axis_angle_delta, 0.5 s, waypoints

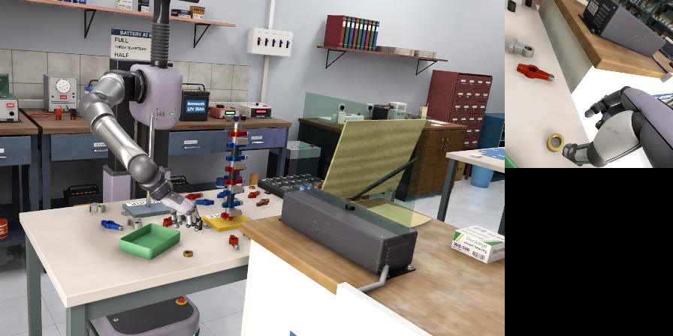R 615 -165 90, -13 25 -96, 79 62 5, 28, tips 13 11 105, 12 67 105, 5 37 63, -8 34 56. Base. Camera 1639 -750 586, -76 59 -26, 59 80 10

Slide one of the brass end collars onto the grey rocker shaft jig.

position: -0.9 -0.8 -1.4; rotation: 0.32 0.53 -0.79 10.7; thumb: 0.0 0.0 0.0; index: 0.0 0.0 0.0; middle: 0.0 0.0 -0.1; ring: 0.0 0.0 0.0
base: 0.0 0.0 0.0
